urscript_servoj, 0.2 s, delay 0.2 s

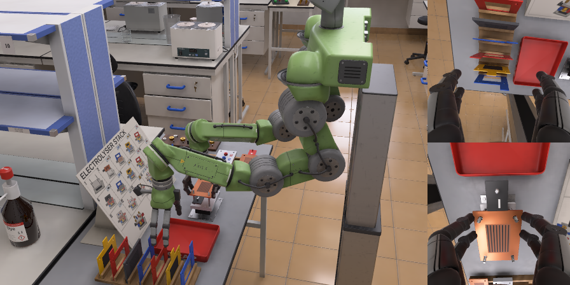R joints -26 -19 75 43 42 -123 68, 453 -18 104, 0 -1 -100, 100 1 0, 79, tips 18 -49 147, 18 46 147, -18 46 147, -18 -49 146. L joints 18 -25 86 52 61 -149 138, 453 321 201, 0 0 -100, 9 -100 0, 126, tips 18 74 147, 18 -74 147, -18 -74 147, -18 74 147. Torso joints 831. Base. Camera -21 1324 1076, 26 -84 -48, -96 -28 -4
servoj([-0.4574, -0.3290, 1.3091, 0.7481, 0.7307, -2.1459, 1.1903]) # right
rq_move(95) # right
set_thumb([0.018, -0.049, 0.147]) # right
set_index([0.018, 0.046, 0.147]) # right
set_middle([-0.018, 0.046, 0.147]) # right
set_ring([-0.018, -0.049, 0.146]) # right
servoj([0.3176, -0.4315, 1.5065, 0.9021, 1.0579, -2.5944, 2.4025]) # left
rq_move(0) # left
set_thumb([0.018, 0.074, 0.147]) # left
set_index([0.018, -0.074, 0.147]) # left
set_middle([-0.018, -0.074, 0.147]) # left
set_ring([-0.018, 0.074, 0.147]) # left
set_torso([0.831])
set_base([0.000, 0.000, 0.0000])

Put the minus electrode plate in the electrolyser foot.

servoj([-0.4567, -0.3241, 1.2879, 0.7491, 0.7159, -2.1231, 1.1763]) # right
rq_move(126) # right
set_thumb([0.018, -0.031, 0.146]) # right
set_index([0.018, 0.017, 0.142]) # right
set_middle([-0.018, 0.016, 0.143]) # right
set_ring([-0.018, -0.017, 0.142]) # right
set_base([0.000, 0.000, 0.0002])
